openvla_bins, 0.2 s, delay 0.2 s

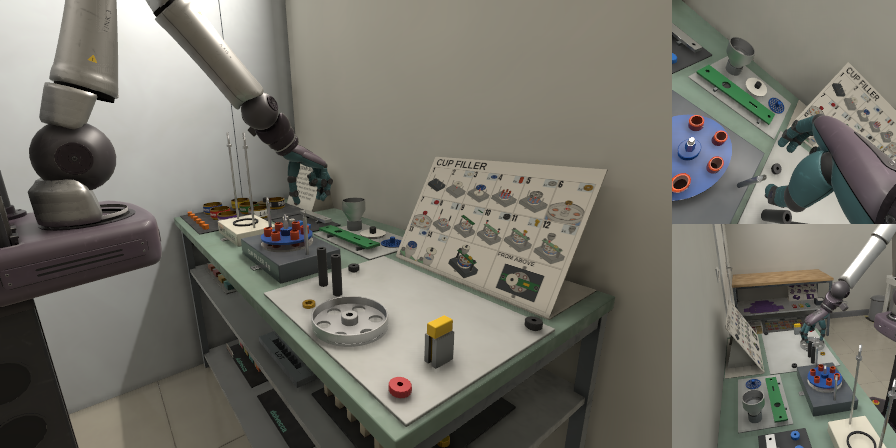R -67 -67 906, 5 96 28, 82 -20 54, 52, tips 15 13 124, 23 80 126, 6 81 125, -10 41 64, -22 40 58. Base. Camera 382, -5 -96 -28

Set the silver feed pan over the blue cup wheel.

139 150 98 128 129 128 140 128 128 128 128 128 128 128 128 128 128 128 128 128 128 128 128 128 128
